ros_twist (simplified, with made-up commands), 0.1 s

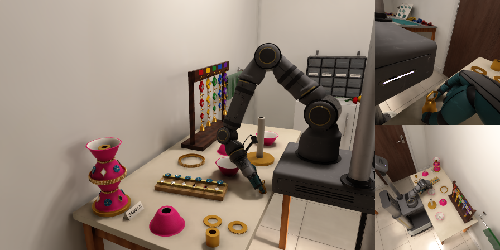R 217 147 20, -53 -21 -82, -37 93 0, 18, tips 13 18 104, 13 61 105, 5 37 62. Base. Camera 17 1027 537, 46 -83 -31, -88 -47 -3

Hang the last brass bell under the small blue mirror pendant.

twist: {linear: {x: 0.000, y: 0.003, z: -0.007}, angular: {x: 0.00, y: 0.00, z: 0.00}}
gripper: {position: 0.011}
thumb: {thumb_x: 0.000, thumb_y: 0.010, thumb_z: 0.000}
index: {index_x: 0.000, index_y: -0.010, index_z: 0.000}
middle: {middle_x: 0.000, middle_y: 0.000, middle_z: 0.000}
cmd_vel: {linear: {x: 0.000, y: 0.000}, angular: {z: 0.00}}
